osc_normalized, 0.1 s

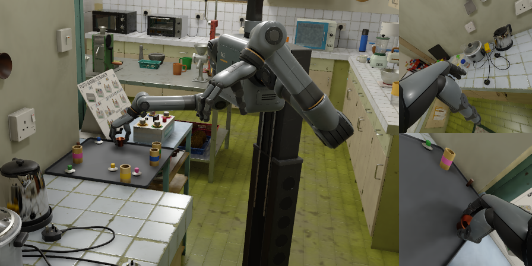R 420 -504 26, 1 0 -100, 98 -17 1, 22, tips 17 24 124, 25 63 125, 6 62 125, -13 40 67. L 381 472 458, 0 0 -100, -100 0 0, 96, tips 17 13 122, 29 -106 123, 6 -107 125, -18 -107 121. Base. Camera 879 1476 791, -38 -87 -33, -92 38 5

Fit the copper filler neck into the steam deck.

[-0.001, 0.000, 0.004, 0.000, 0.000, 0.000, 0.91, 0.003, 0.035, -0.010, -0.003, -0.019, -0.006, 0.000, -0.018, -0.008, 0.000, 0.000, -0.006, 0.000, 0.000, 0.000, 0.000, 0.000, 0.000, -1.00, 0.000, 0.000, 0.000, 0.000, 0.000, 0.000, 0.000, 0.000, 0.000, 0.000, 0.000, 0.000, 0.000, 0.000, 0.000]
